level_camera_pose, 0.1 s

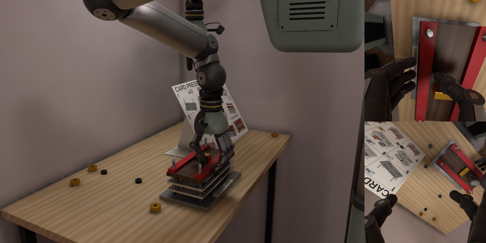R 39 110 1038, 0 100 3, 27 2 -96, 87, tips 0 -57 145, 23 99 133, 0 48 147, -23 101 131. L 73 344 826, 0 100 2, -87 -1 49, 29, tips 0 23 144, 23 -23 146, 0 -23 146, -23 -23 146. Base. Camera 1250, 0 27 96, 100 2 0
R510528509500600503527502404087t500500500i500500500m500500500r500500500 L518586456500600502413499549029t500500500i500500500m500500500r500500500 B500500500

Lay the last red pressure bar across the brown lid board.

R509517510501600504504504400070t500508500i500504496m500488500r500502498 L517578456500600502413499549033t500503500i500499500m500499500r500499500
